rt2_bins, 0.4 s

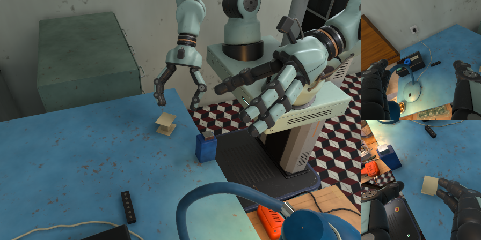R 441 115 100, 33 51 -79, 83 -56 -1, 81, tips 0 -53 177, 15 51 178, -15 51 178. L 431 436 336, 88 1 -47, -16 -93 -32, 152, tips 0 92 177, 15 -91 178, -15 -91 178. Camera 675 816 676, -25 -71 -66, -95 33 0

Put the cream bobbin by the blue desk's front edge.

0 135 106 125 122 131 101 119 128 128 128 128 128 128 128 128 128 128 128 128 128 128 128 0 128 128 128 128 128 128 128 128 128
